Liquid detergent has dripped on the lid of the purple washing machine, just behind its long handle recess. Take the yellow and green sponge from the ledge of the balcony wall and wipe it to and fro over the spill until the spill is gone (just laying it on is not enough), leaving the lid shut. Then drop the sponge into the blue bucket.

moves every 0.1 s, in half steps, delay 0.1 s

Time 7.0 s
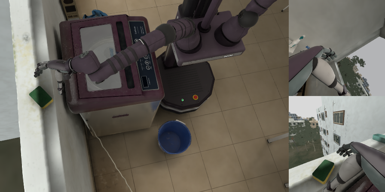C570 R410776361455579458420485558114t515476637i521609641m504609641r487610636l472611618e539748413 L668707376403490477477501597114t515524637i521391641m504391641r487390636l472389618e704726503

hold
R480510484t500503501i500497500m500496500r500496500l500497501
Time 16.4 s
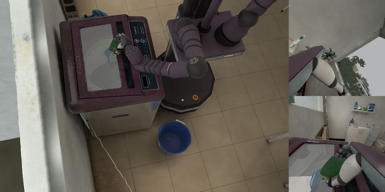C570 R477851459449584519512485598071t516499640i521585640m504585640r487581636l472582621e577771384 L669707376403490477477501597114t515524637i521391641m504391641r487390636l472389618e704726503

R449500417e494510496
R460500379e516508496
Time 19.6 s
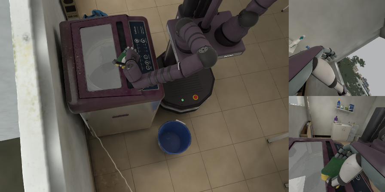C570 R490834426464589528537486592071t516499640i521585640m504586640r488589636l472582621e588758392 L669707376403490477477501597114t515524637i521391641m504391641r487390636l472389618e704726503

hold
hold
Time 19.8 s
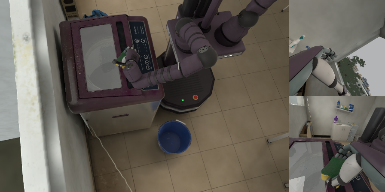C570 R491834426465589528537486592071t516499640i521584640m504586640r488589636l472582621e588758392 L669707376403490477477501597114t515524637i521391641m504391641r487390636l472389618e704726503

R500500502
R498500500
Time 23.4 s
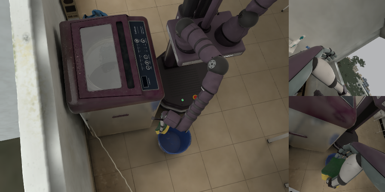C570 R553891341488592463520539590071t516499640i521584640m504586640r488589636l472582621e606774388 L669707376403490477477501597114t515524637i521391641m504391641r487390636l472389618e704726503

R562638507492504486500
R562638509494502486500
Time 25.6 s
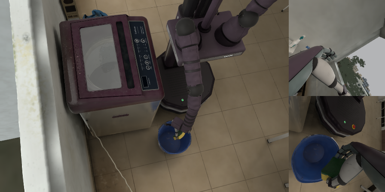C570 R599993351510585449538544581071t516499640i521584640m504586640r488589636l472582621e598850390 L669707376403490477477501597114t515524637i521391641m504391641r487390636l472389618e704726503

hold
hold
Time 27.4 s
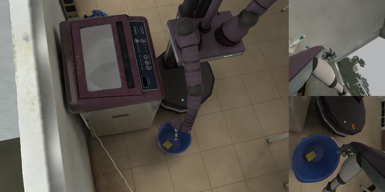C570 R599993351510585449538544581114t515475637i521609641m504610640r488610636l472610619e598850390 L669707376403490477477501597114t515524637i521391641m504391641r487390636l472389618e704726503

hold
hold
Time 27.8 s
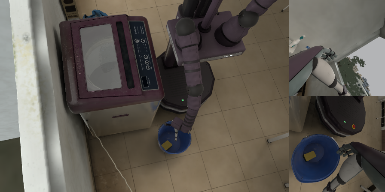C570 R599993351510585449538544581114t515475637i521609641m504610640r488610636l472609619e598850390 L669707376403490477477501597114t515524637i521391641m504391641r487390636l472389618e704726503

R484440494
R476414492
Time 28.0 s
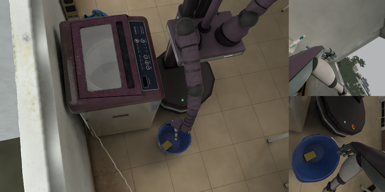C570 R598991351510585449538544581114t515475637i521609641m504610640r488610636l472609619e598849389 L669707376403490477477501597114t515524637i521391641m504391641r487390636l472389618e704726503

R472402492
R470398490
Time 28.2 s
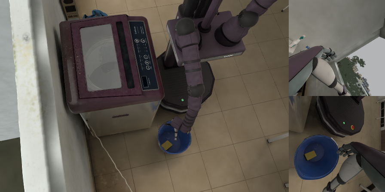C570 R597986350510585449538544581114t515475637i521609641m504610640r488610636l472609619e597843386 L669707376403490477477501597114t515524637i521391641m504391641r487390636l472389618e704726503

R476414492e500416474
R486444496
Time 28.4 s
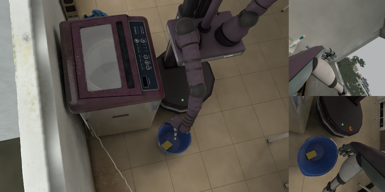C570 R594978349510585449538544581114t515475637i521609641m504610640r488610636l472609619e596834382 L669707376403490477477501597114t515524637i521391641m504391641r487390636l472389618e704726503

hold
hold
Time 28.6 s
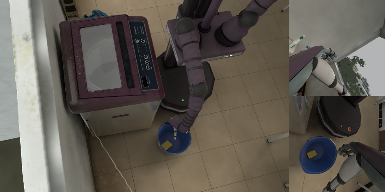C570 R593972349510585449538544581114t515475637i521609641m504610640r488610636l472609619e597828381 L669707376403490477477501597114t515524637i521391641m504391641r487390636l472389618e704726503

hold
hold
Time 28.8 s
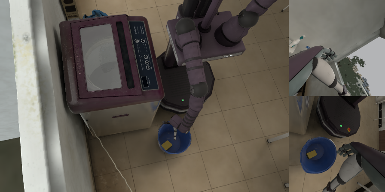C570 R593971349510585449538544581114t515475637i521609641m504610640r488610636l472609619e597827380 L669707376403490477477501597114t515524637i521391641m504391641r487390636l472389618e704726503

hold
hold
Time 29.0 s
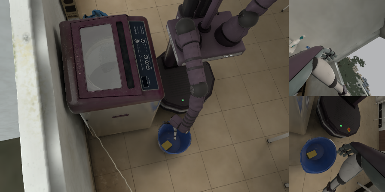C570 R593971349510585449538544581114t515475637i521609641m504610640r488610636l472609619e597827380 L669707376403490477477501597114t515524637i521391641m504391641r487390636l472389618e704726503

hold
hold
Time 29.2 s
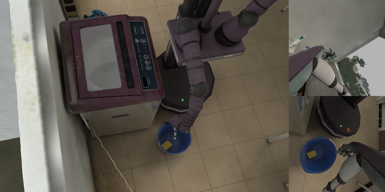C570 R593971349510585449538544581114t515475637i521609641m504610640r488610636l472609619e597827380 L669707376403490477477501597114t515524637i521391641m504391641r487390636l472389618e704726503

hold
hold
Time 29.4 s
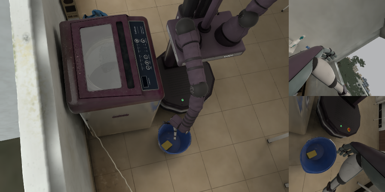C570 R592971349510585449538544581114t515475637i521609641m504610640r488610636l472609619e597827380 L669707376403490477477501597114t515524637i521391641m504391641r487390636l472389618e704726503

hold
hold
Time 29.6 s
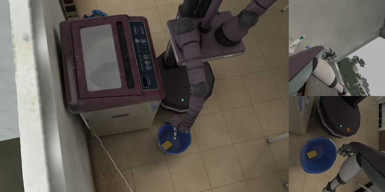C570 R593971349510585449538544581114t515475637i521609641m504610640r488610636l472609619e597827380 L669707376403490477477501597114t515524637i521391641m504391641r487390636l472389618e704726503

hold
hold
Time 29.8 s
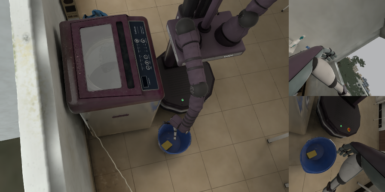C570 R593971349510585449538544581114t515475637i521609641m504610640r488610636l472609619e597827380 L669707376403490477477501597114t515524637i521391641m504391641r487390636l472389618e704726503

hold
hold
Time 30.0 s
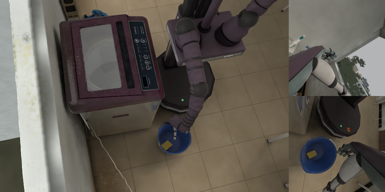C570 R593971349510585449538544581114t515475637i521609641m504610640r488610636l472609619e597827380 L669707376403490477477501597114t515524637i521391641m504391641r487390636l472389618e704726503

hold
hold
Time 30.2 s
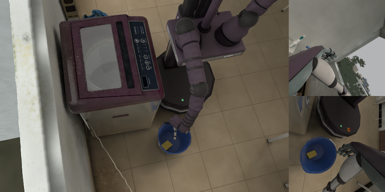C570 R593971349510585449538544581114t515475637i521609641m504610640r488610636l472609619e597827380 L669707376403490477477501597114t515524637i521391641m504391641r487390636l472389618e704726503

hold
hold
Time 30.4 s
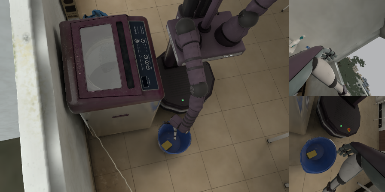C570 R593971349510585449538544581114t515475637i521609641m504610640r488610636l472609619e597827380 L669707376403490477477501597114t515524637i521391641m504391641r487390636l472389618e704726503

done
